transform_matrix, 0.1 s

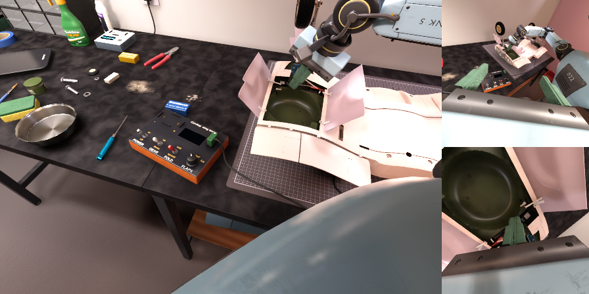R 396 -460 993, 36 3 -93, 87 34 35, 0. L 440 130 1273, -15 -94 -30, -99 14 6, 110. Camera 86 -41 1323, 54 -34 -77, -53 -85 0
right matrix: -0.326 0.873 0.362 0.396 0.941 0.337 0.035 -0.460 -0.092 0.352 -0.931 0.993; gripper: 0.000
left matrix: 0.011 -0.989 -0.151 0.440 -0.310 0.140 -0.940 0.130 0.951 0.057 -0.305 1.273; gripper: 0.110

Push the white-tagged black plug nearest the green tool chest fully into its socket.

right matrix: -0.476 0.806 0.352 0.396 0.874 0.476 0.094 -0.462 -0.092 0.352 -0.931 0.992; gripper: 0.001
left matrix: 0.012 -0.989 -0.151 0.440 -0.309 0.140 -0.941 0.130 0.951 0.057 -0.304 1.274
